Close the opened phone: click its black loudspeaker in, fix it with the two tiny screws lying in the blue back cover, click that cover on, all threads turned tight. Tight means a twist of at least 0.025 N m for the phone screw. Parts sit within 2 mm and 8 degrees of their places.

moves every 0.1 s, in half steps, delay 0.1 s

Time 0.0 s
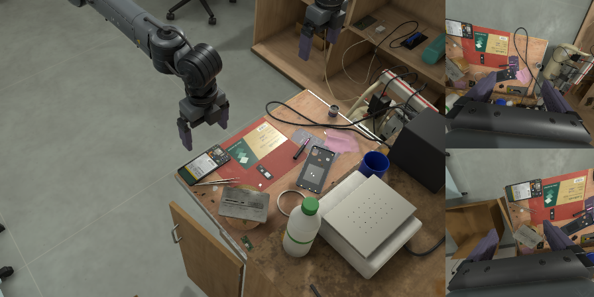C554 R487680389500600500578500563094e419613449 L559661445500600500578500562094e509614520

hold
B500500495
B500500483
B499500467
B499500453
B499500442
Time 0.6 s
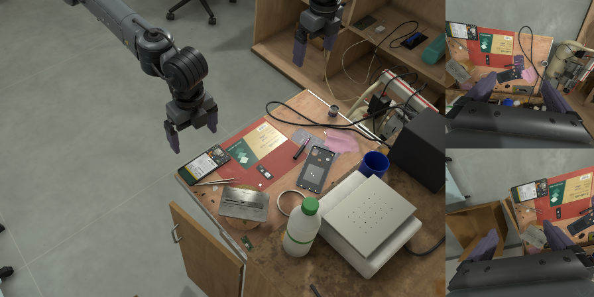C554 R477680386500600500582500557094e415613450 L553661437500600500582500557094e509614517

B499500436
B498500434
B498500436
B499500443
B499500454
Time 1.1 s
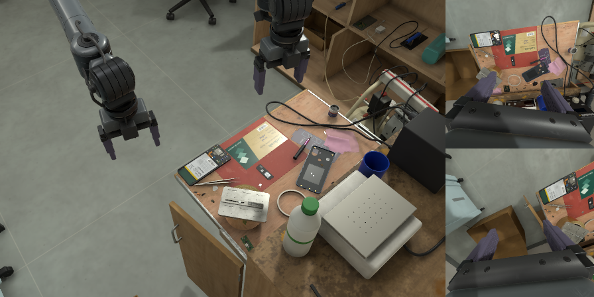C554 R442681380500600500594500535094e398614457 L528661411500600500594500535094e505614499

B499499467
B500500483
hold
hold
hold
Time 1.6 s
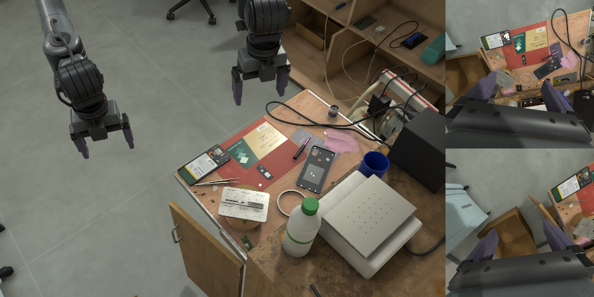C554 R431680380500600500596500527094e391614461 L519661403500600500596500527094e502614492

hold
hold
hold
hold
R502500496497498500500
R502498487494496500500
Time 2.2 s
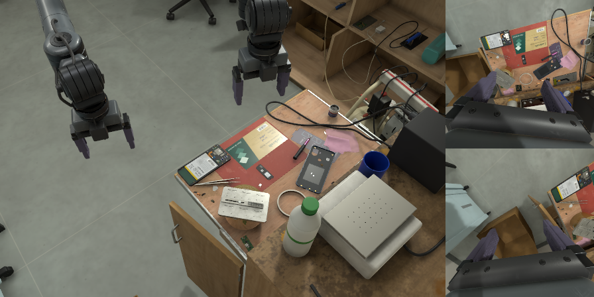C554 R431680380500600500596500527094e392613461 L519661403500600500596500527094e502614492

R503494476489494499500
R509490464480490498500
R514488454475486498500
R518486448472482498500
R523480441468478496500
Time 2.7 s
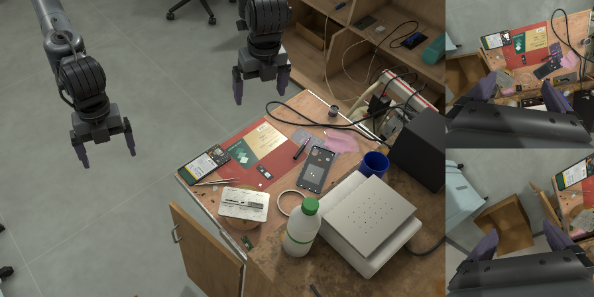C554 R433678371502599483593505536094e389613459 L519661403500600500596500527094e502614492

R530476440462474495500e468494480
R537474445461468494500e459492477
R544472452461462491500e459490477
R551470462461460491500e459490477
R556472473463456490500e457488477
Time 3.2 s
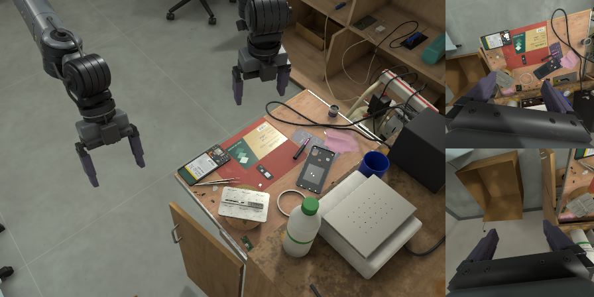C554 R443671356517586452579517558094e380611453 L519661403500600500596500527094e502614492

R559472486464450486500e454484476
R561464498464446486500e451478473
R562446505461442485500e449472467
R563424509457440484500e446466462
R561404516456438482500e447458459
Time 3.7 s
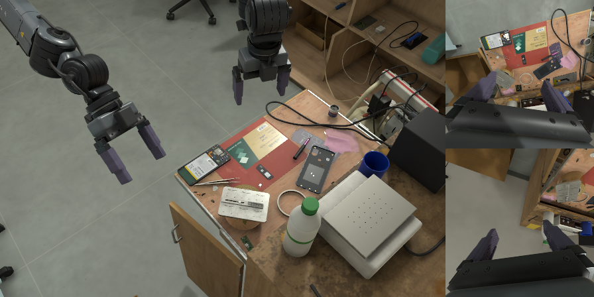C554 R460660353553562442546536581094e368605445 L519661403500600500596500527094e502614492

R554398533456436482500e447452459
R541402552456434482500e446448462
R524414569459436482500e446446467
R507426583465438483500e447444472
R492440593471438485500e449446477
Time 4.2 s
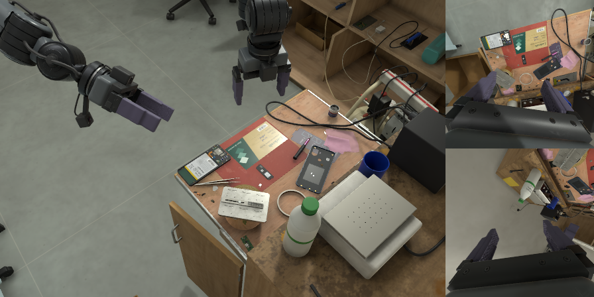C554 R471634366589531467506565576094e353592435 L519661403500600500596500527094e502614492

R475450594476442484500e450446482
R459456590476448484500e451446486
R443456575473454484500e453448490
R433454554470460483500e455448493
R425452532465468480500e458448497
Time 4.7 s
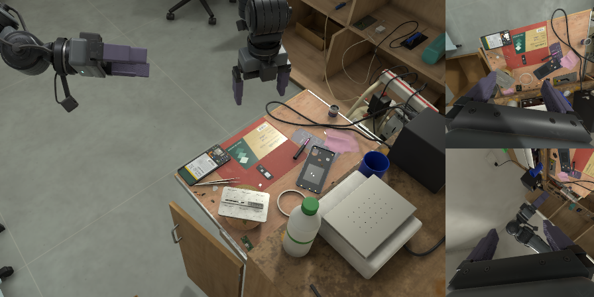C554 R460621389599515508483583553094e339577431 L519661403500600500596500527094e502614492

R421450515458474478500e460450500
R423452505455480478500e464452501
R429454500458486478500e468460506
R438462501463490481500e471470509
R449472501470492486500e478478508
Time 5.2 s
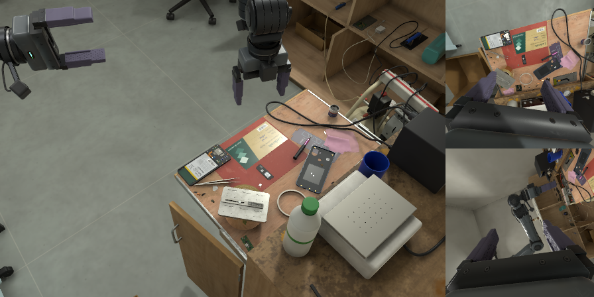C554 R439608392597503523494599514094e327564432 L519661403500600500596500527094e502614492

R464480501478494490500e485482504
R479486500489496493500
R493494501496498498500
hold
R500500500
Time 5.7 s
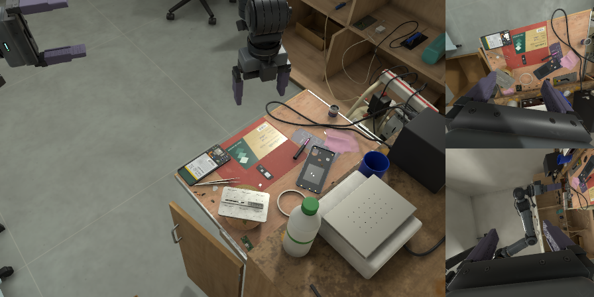C554 R432604393596501527499600500094e323559433 L519661403500600500596500527094e502614492

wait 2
L500498497
L498494491497506497500
L496486480495512494500
L493478467492518491500
L491468455488524486500
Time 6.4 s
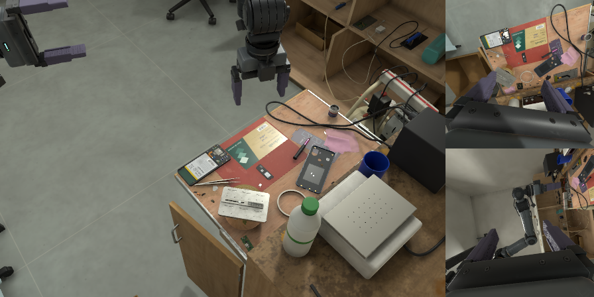C554 R432605393596501527499600500094e323559433 L518660401502600498597498523094e503613491

L486460446487530482500
L481454437488536479500
L476448431485542476500
L470442431482546473500
L463442432485552470500
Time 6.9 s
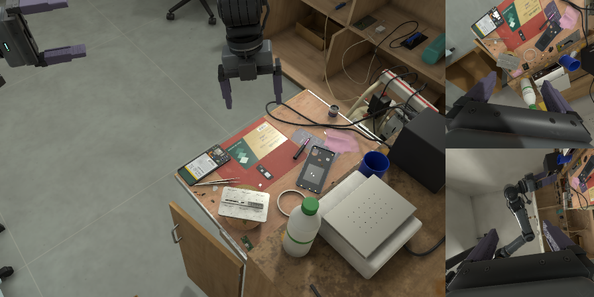C554 R432604393596501527499600500094e323559433 L514648385517597483598481493094e507609484

L456442433486556468500
L453444435486560465500e533462464
L451452445490562461500e536456462
L454460455493564458500e534454463
L457472465499564456500e534454466
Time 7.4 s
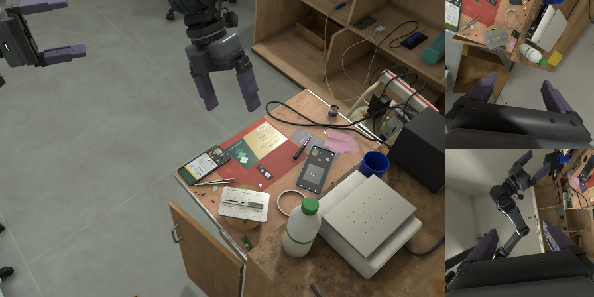C554 R432604393596500527500600500094e324559433 L501632367531584457569448449094e515599474

L468486475504564455500e535450467
L479498484508564454500e538446470
L492510494514562454500e538442473
L502520499518560456500e536438475
L511526504521560463500e537434476
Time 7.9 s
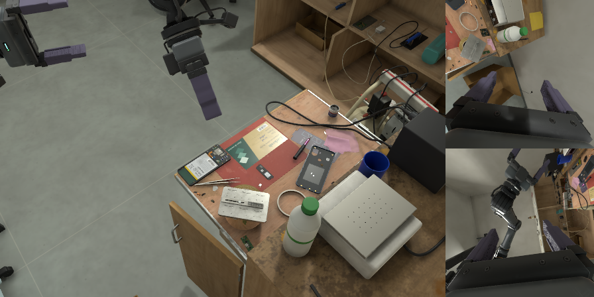C554 R432604393596501527499600500094e324559433 L494630361534572440500436423094e526584465

L519530513526558472500e538432480
L524532522530554480500e537430485
L525532529532548488500e531432487
L530528538535540494500e526436491
L535522544536534499500e525440495
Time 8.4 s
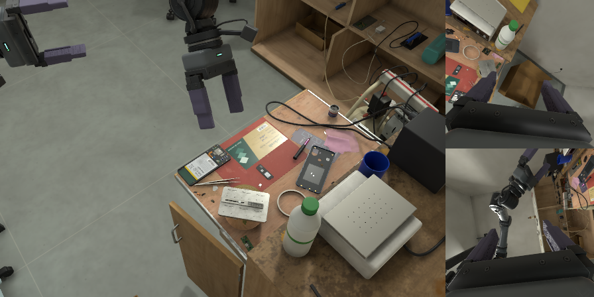C554 R432605393596501527499600500094e324559433 L499638366520580443444462427094e536565460

L539516549535528501500e520444496
L545512553534522503500e521446500
L547506555532518504500e521446503
L548502556531514505500e520452504
L547496555531510505500e513460502
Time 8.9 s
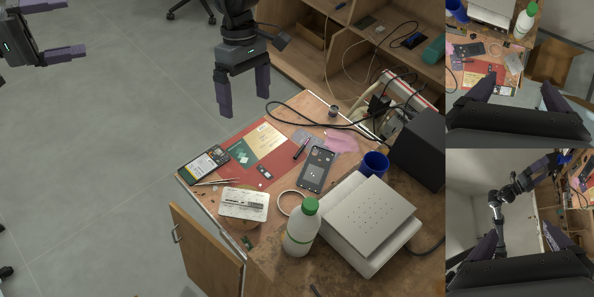C554 R432605393596501527499600500094e323559433 L511642380508594468426484435094e542549460

L544492552528506505500e511462507
L540490547522504505500e511466504
L535490544520502504500e511470504
L530490538520500504500e507476502
R500500500e500502500 L526488531514500504500e505480503
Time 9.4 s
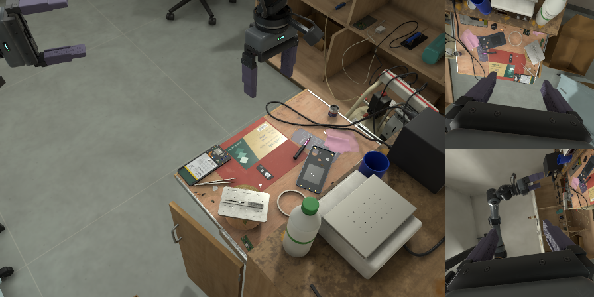C554 R432605393596501527499600500094e324559433 L523641394503600491422496437094e546539462

L519490523510500502500e508484504
R502498499499500498500 L512494514507500502500e501492502
L503500510e499498498
Re500500500
L500500497500500500500e499498498
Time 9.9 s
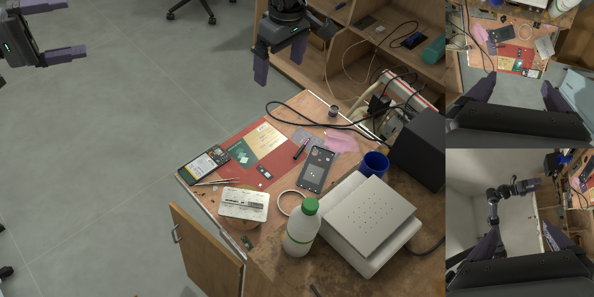C554 R432605393596500527500600500094e324559433 L527638400500600500422500437094e548536463

hold
R499496498
hold
R498506501 L500506500
R500512500e500514500 L500512500e500514500
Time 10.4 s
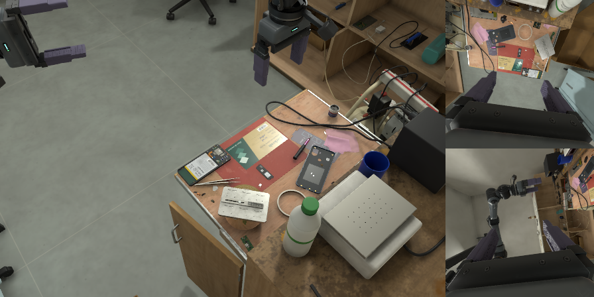C554 R432605393596500527500600500094e324560433 L527638399500600500422500437094e547535463

R500520500e500524500 L500520500e500522500
R501528502e500530500 L501528502e500528500
R500532500e500534500 L500532500e500532500
R500540500e500540500 L500540500e500540500
R500546500e502544499 L500546500e499546498
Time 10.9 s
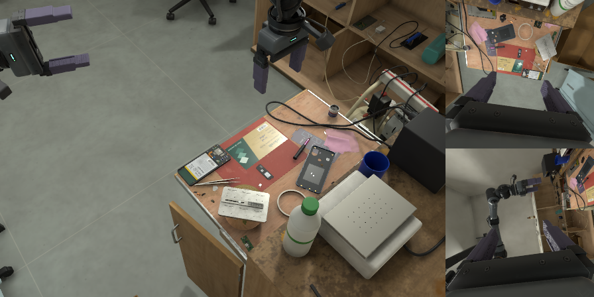C554 R432611393596500527500600500094e324566433 L527645399500600500422500437094e547542462

R500552500e504548499 L500552500e499550498
R500548500e503544500 L500548500e499546498
R500538500e500538500 L500538500e500536500
R500538500e500538500 L500538500e500538500
R500538500e500538500 L500538500e500538500
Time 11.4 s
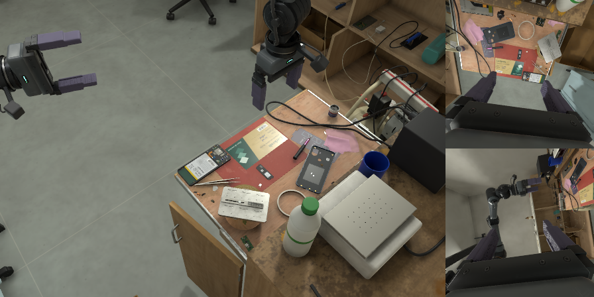C554 R432624393596500527500600500094e324578433 L527658400500600500422500437094e547554462

R500538500e502538499 L500538500e500538500
R500538500e500538500 L500536500e500538500
R500536500e500538500 L500536500e500536500
R500536500e500538500 L500536500e500536500
R500536500e500538500 L500536500e500538500
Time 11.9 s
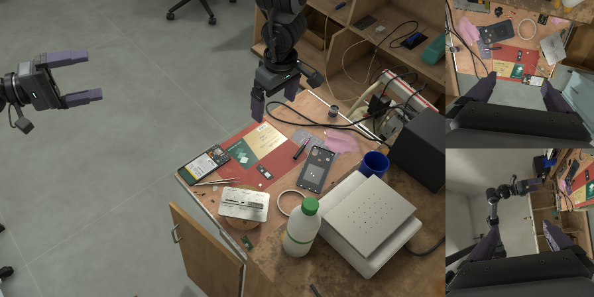C554 R432635393596500527500600500094e324589433 L527668400500600500422500437094e547565462

R500536500e500536500 L500536500e500538500
R500538500e502536499 L500538500e500538500
R500538500e502538499 L500538500e499536498
R500538500e500538500 L500538500e500536500
R500538500e500538500 L500536500e500538500
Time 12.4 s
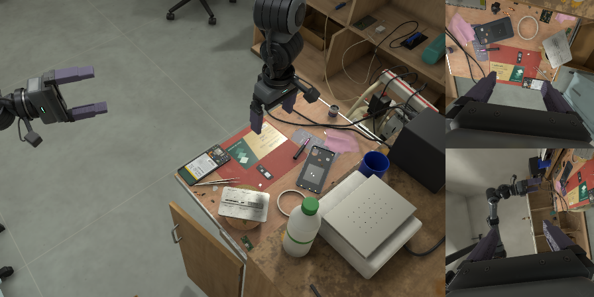C554 R432645393596500527500600500094e324599433 L527679400500600500422500437094e547575462

R500538500e500538500 L500538500e500538500
R500536500e500538500 L500538500e500538500
R500536500e500538500 L500536500e500538500
R500536500e500538500 L500536500e500536500
R500540500e500538500 L500540500e500538500
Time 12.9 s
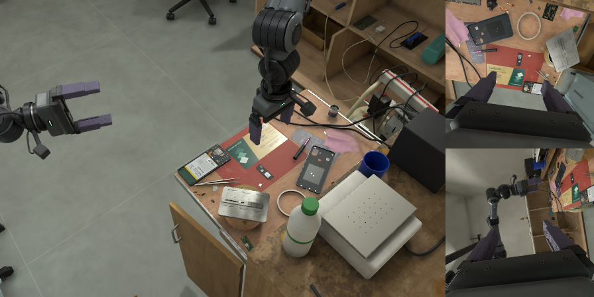C554 R432656393596500527500600500094e324610433 L527689399500600500422500437094e547586462

R500538500e500538500 L500538500e500540500
R500536500e500536500 L500536500e500538500
R500536500e500536500 L500536500e500536500
R500536500e500536500 L500536500e500536500
R500536500e500536500 L500536500e500536500
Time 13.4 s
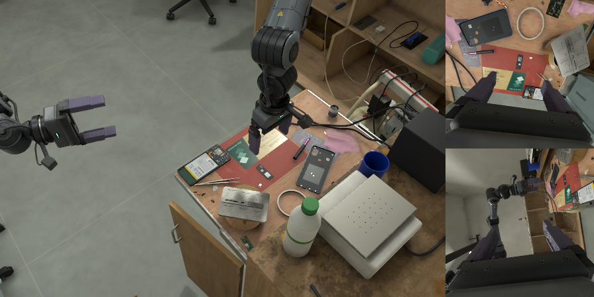C554 R432666393596500527500600500094e324620433 L527700399500600500422500437094e547596462

R500536500e500536500 L500534500e500534500
R500538500e500538500 L500536500e500536500
R500538500e500538500 L500538500e500538500
R500538500e500538500 L500538500e500538500
R500536500e500536500 L500536500e500538500
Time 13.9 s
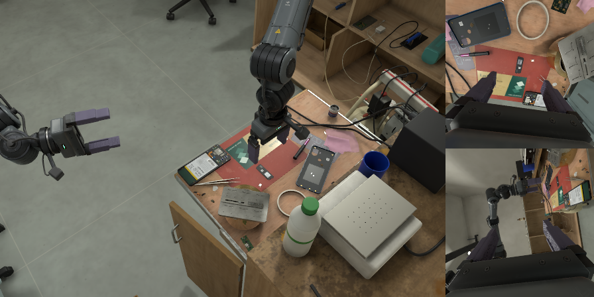C554 R432677393596500527500600500094e324631433 L527710400500600500422500437094e547607462

R500534500e500534500 L500534500e500536500
R500532500e500532500 L500532500e500532500
R500528500e497530500 L500528500e500528500
R500520500e496528501 L500522500e501526502
R500512500e496518501 L500514500e501518502
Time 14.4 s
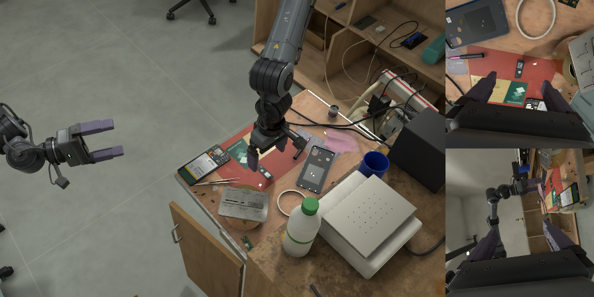C554 R432686393596500527500600500094e324640433 L527719399500600500422500437094e547616462

hold
hold
hold
hold
hold
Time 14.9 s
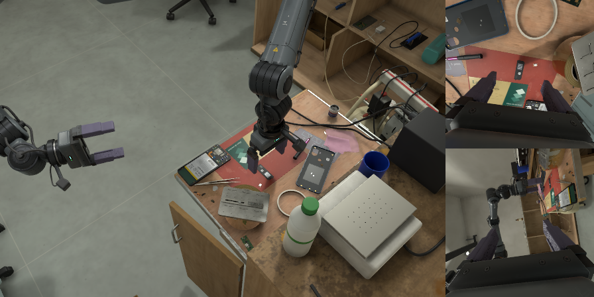C554 R432687393596500527500600500094e323642433 L527721399500600500422500437094e547618463

R500502500 L500512500500500500497
L500522500
L500526503
L500526500
L502526499
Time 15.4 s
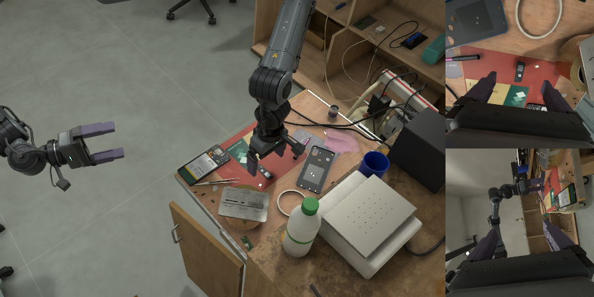C554 R432687393596500527500600500094e324643433 L527726400500600500422500437091e547620462

L500526500500500500497
L501526502
L501524502500500500497
L498524501
L500522500500500500497
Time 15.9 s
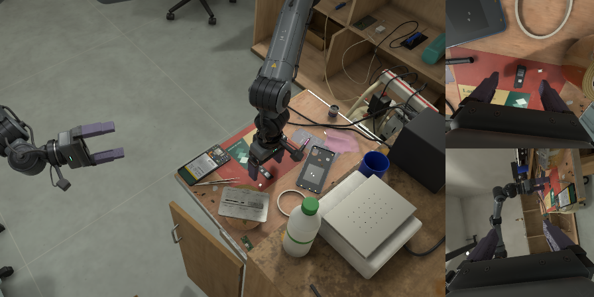C554 R432687393596500527500600500094e324643433 L527733400500600500422500437085e545625461

L500520500
L500518500500500500497
hold
L500502500500500500497
hold
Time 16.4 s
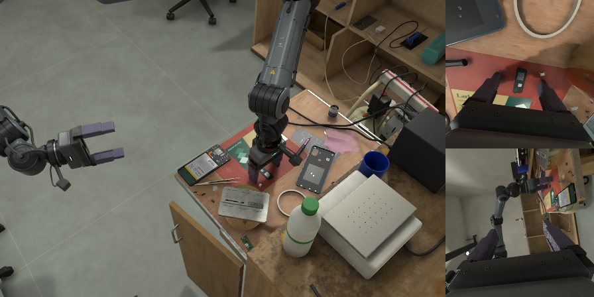C554 R432687393596500527500600500094e324643433 L527737400500600500422500437076e544628460

L500500500500498500497
hold
L502500499500500500497
hold
L500500500500500500497
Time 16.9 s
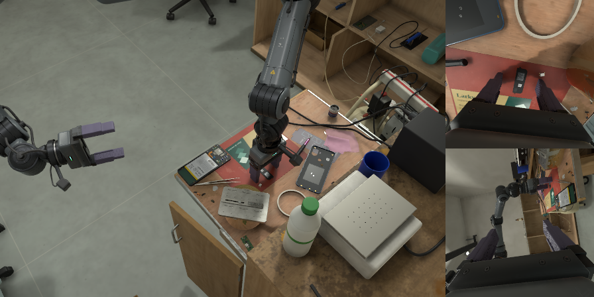C554 R432687393596500527500600500094e324643433 L528737400500600500423500437070e544628460

hold
L500500500500500500497
hold
L500500500500500500497
hold
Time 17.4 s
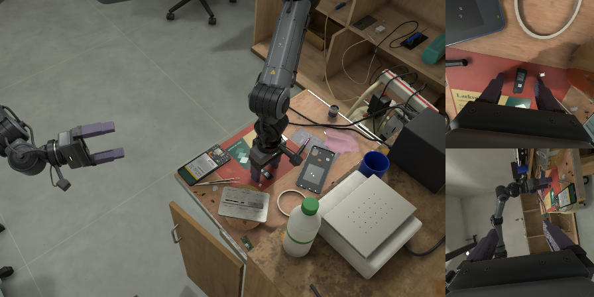C554 R432687393596500527500600500094e324643433 L527737400500600500423500437061e544628460

L500500500500500500497
hold
L500500500500500500497
hold
L500500500500500500497
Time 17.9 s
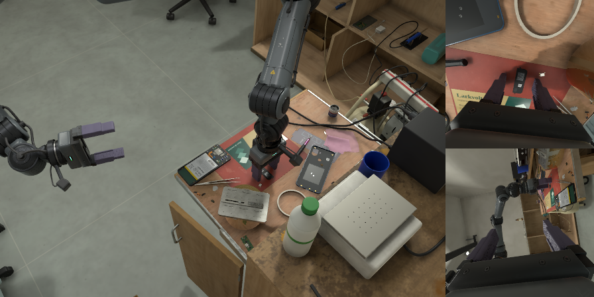C554 R432687393596500527500600500094e324643433 L527737400500600500423500437055e544628460

hold
L500500500500500500497
hold
L500500500500500500497
hold
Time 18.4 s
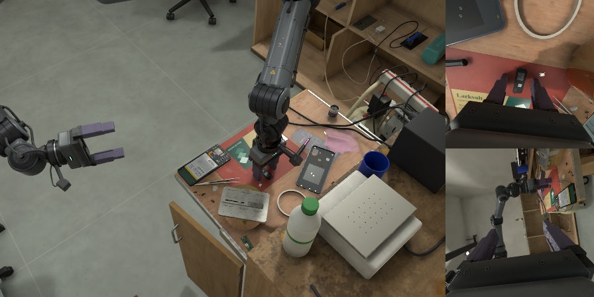C554 R432687393596500527500600500094e324643433 L527737400500600500423500437046e544628460

L500500500500500500497
hold
L500500500500500500497
hold
L500500500500500500497
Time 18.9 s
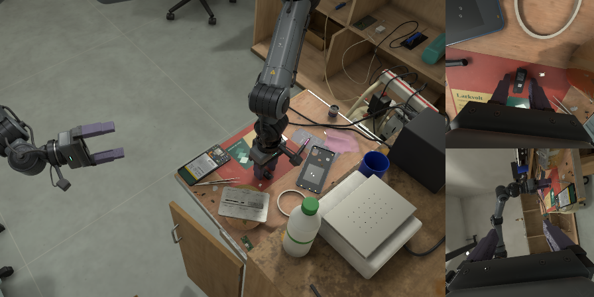C554 R432687393596500527500600500094e324643433 L527737400500600500423500437040e544628460

hold
L500500500500500500497
hold
L500500500500500500497
hold
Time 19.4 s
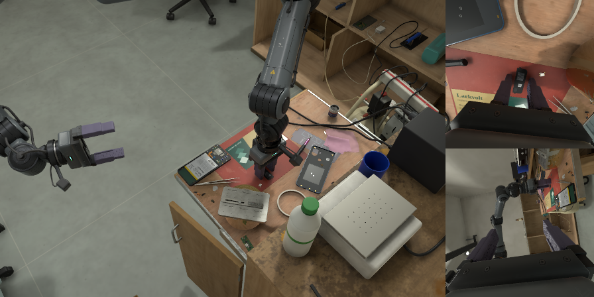C554 R432687393596500527500600500094e324643433 L527737400500600500423500437031e544628460

L500500500500500500497
hold
L500500500500500500497
hold
L500500500500500500497
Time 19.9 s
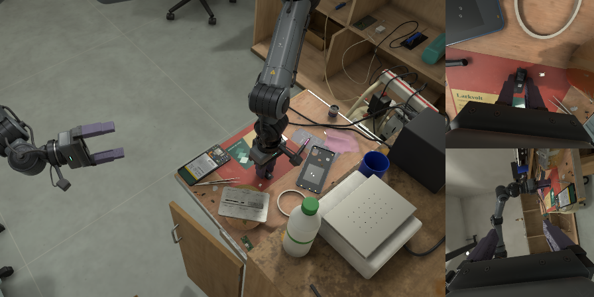C554 R432687393596500527500600500094e324643433 L527737400500600500423500437025e544628460

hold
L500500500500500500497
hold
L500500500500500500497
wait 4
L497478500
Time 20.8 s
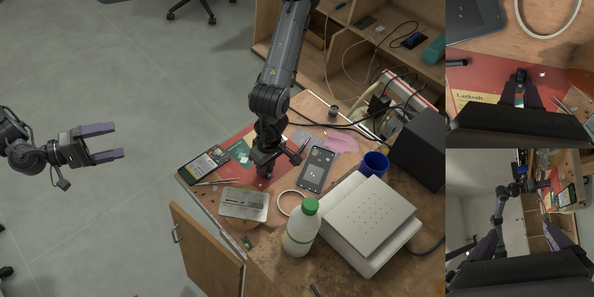C554 R432687393596500527500600500094e324643433 L527737400500600500423500437020e544628460

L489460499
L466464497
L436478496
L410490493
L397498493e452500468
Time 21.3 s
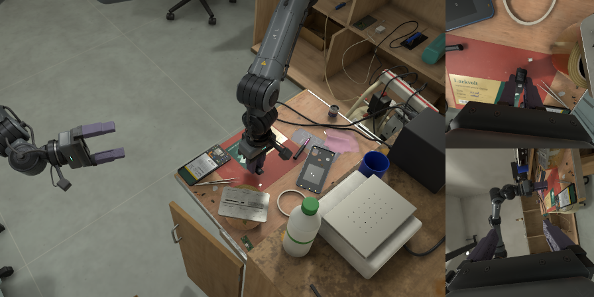C554 R433687393596500527500600500094e324643433 L517729399500600500423500436021e543624459

L394500493
L396498491
L394498493
L394498493
L397502493
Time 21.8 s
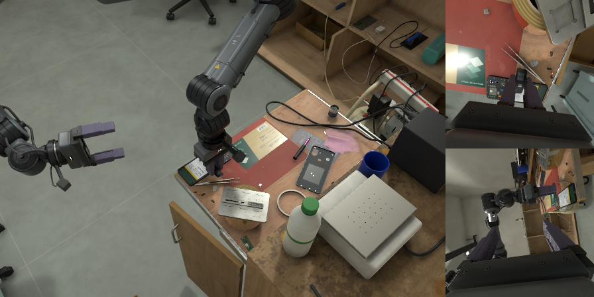C554 R432687393596500527500600500094e324643433 L488729397500600500423500437020e528626451

L407504492
L438514495
L472524498
L493518501
hold
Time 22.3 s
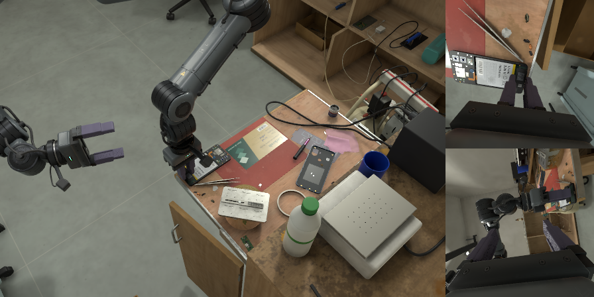C554 R432687393596500527500600500094e324643433 L470732396500600501423500437020e512630447

hold
hold
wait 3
L500506500
L500514500500502500500
L500514500
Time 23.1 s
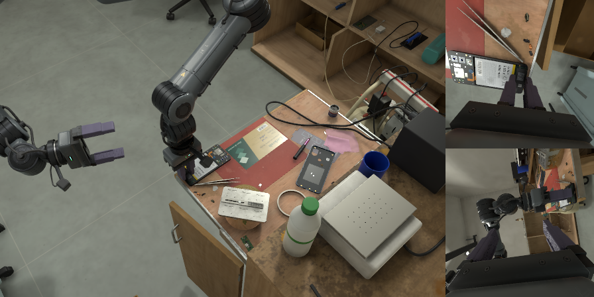C554 R432687393596500527500600500094e324643433 L470733396500600500423500437020e512631447

L500508500
hold
hold
L500500500
hold
L500500500500500500507
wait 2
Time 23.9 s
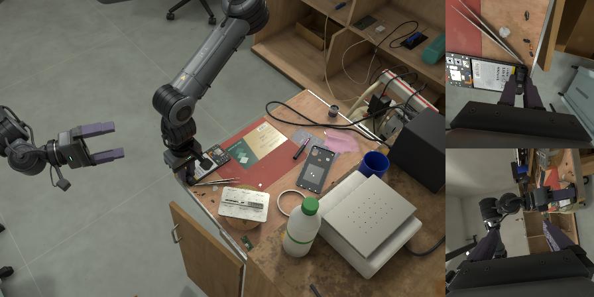C554 R432687393596500527500600500094e324643433 L470735396500600500422500437020e511632447

hold
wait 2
L500496500
L500492500500500500497
hold
L500498500
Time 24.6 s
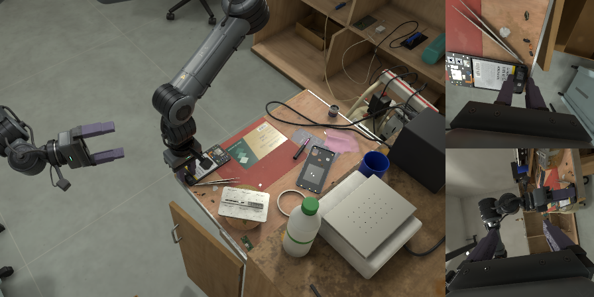C554 R432687393596500527500600500094e324643433 L470734396500600500422500437027e512631447

hold
L500500500500500500497
hold
L500500500500500500497
hold
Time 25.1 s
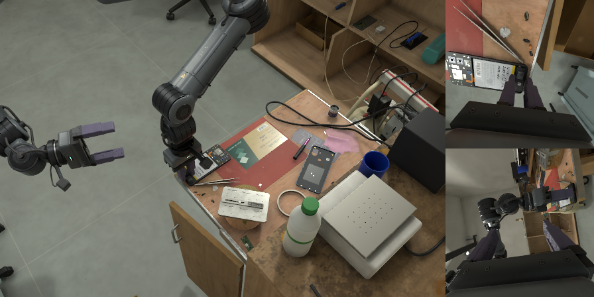C554 R432687393596500527500600500094e324643433 L470734396500600500422500437021e512631447

L500500500500500500497
hold
L500500500500500500497
hold
L500500500500500500497
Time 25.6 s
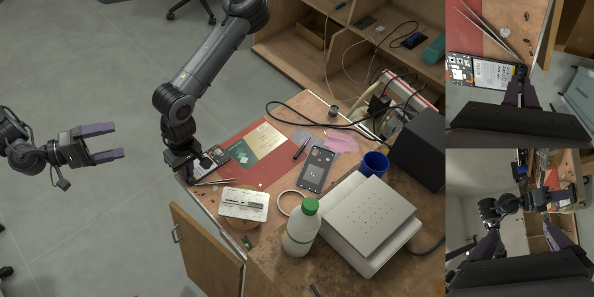C554 R432687393596500527500600500094e324643433 L470734396500600500422500437012e512631447

hold
L500500500500500500497
hold
L500500500500500500497
L500506500
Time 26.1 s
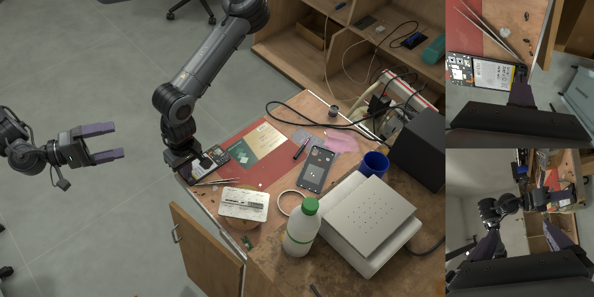C554 R432687393596500527500600500094e324643433 L470734396500600500422500437001e512631447

L501510502
L500510503
L500510503
L501512504
L501516507
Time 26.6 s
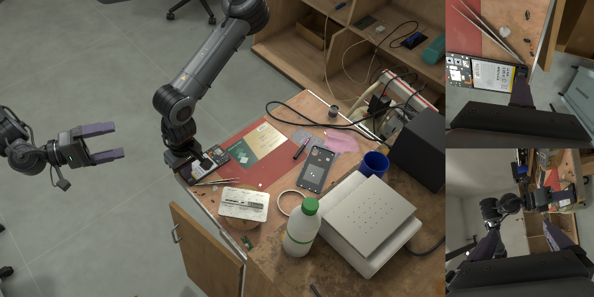C554 R432687392596500527500600500094e324643433 L470735396500600500422500437000e512632447

hold
hold
hold
L501502504
L501486502
L500466500e504470499
